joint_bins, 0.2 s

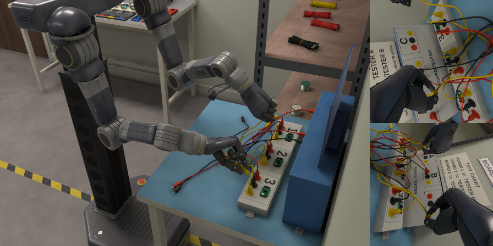R joints 2 20 15 92 45 -63 -93, 606 -205 150, 70 -7 -71, 41 85 32, 0, tips 15 36 125, 16 58 126, 7 45 63, -10 42 56, -22 41 51. L joints -19 33 -8 85 -16 -72 -45, 610 64 155, 49 55 -68, -61 77 18, 0, tips 15 -37 124, 16 -58 125, 7 -45 63, -10 -43 56, -22 -42 51. Torso joints 613. Base. Camera 850 -964 896, -39 70 -59, 89 45 -5

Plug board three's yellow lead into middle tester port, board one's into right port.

135 143 129 105 149 115 102 0 128 128 128 128 128 128 128 128 128 128 128 128 128 128 128 131 138 126 114 153 134 101 0 129 125 126 129 131 127 128 128 128 128 128 128 128 128 128 128 128 128 128
